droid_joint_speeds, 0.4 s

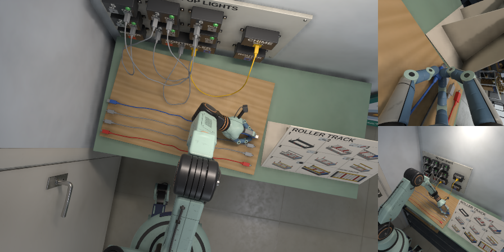R joints 3 41 104 110 -61 29, 446 -238 900, -10 -83 -56, -90 -17 41, 7, tips 0 -13 146, 5 3 142, -11 10 146. Torso joints 270. Base. Camera 347 27 2015, 8 -1 -100, 17 -98 2

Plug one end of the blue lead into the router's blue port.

[-0.09, -0.38, 0.32, -0.24, 0.09, -0.08, 1.00, 0.000, 0.010, -0.006, -0.011, -0.004, -0.006, 0.012, -0.014, -0.008, 0.000, 0.000, 0.000, 0.000]
